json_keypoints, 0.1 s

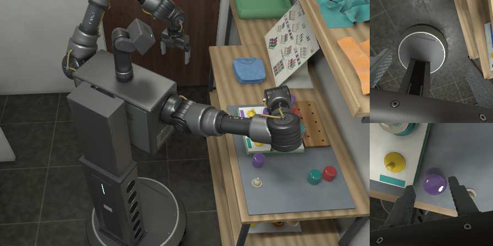R 285 -530 126, 1 0 -100, -41 -91 -1, 50. L 387 -9 286, 0 0 -100, 0 -100 0, 110. Base. Camera -781 -737 1458, 56 32 -76, 52 -85 2
{"right": {"points": [283.3, -530.1, 245.8, 298.9, -497.9, 126.0, 270.3, -562.0, 125.7]}, "left": {"points": [387.2, -8.9, 406.1, 386.9, -74.0, 286.2, 386.9, 56.0, 286.0]}, "base": [0.0, 0.0, 0.000]}

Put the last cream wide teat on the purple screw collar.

{"right": {"points": [230.3, -540.8, 232.6, 245.1, -508.8, 112.6, 216.4, -572.9, 112.5]}, "left": {"points": [386.7, -9.1, 406.1, 386.7, -74.2, 286.1, 386.7, 55.8, 286.0]}, "base": [0.0, 0.2, 0.000]}
